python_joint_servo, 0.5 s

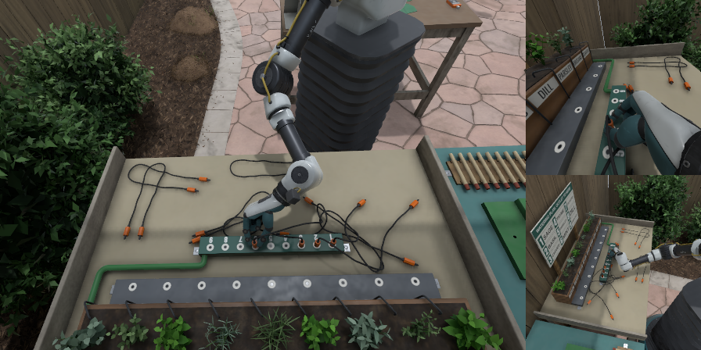R joints -6 43 74 -11 -74 157, 314 -700 54, 46 -48 -74, -72 -69 1, 1, tips 18 37 124, 17 60 126, 7 45 63, -10 43 56, -22 42 51. Torso joints 455. Base. Camera 556 -813 758, -48 30 -83, 58 81 -4
arm.servo_j([-0.111, 0.755, 1.284, -0.191, -1.289, 2.736])
arm.gripper.move(0.001)
arm.move_thumb(0.018, 0.037, 0.124)
arm.move_index(0.017, 0.060, 0.126)
arm.move_middle(0.007, 0.045, 0.063)
arm.move_ring(-0.010, 0.043, 0.056)
arm.move_little(-0.022, 0.042, 0.051)
torso.move(0.455)
base.move(0.000, 0.000, 0.000)

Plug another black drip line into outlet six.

arm.servo_j([-0.087, 0.726, 1.230, -0.212, -1.253, 2.732])
arm.gripper.move(0.000)
arm.move_thumb(0.018, 0.062, 0.112)
arm.move_index(0.021, 0.031, 0.113)
arm.move_middle(0.007, 0.045, 0.062)
arm.move_ring(-0.011, 0.043, 0.056)
arm.move_little(-0.021, 0.042, 0.051)
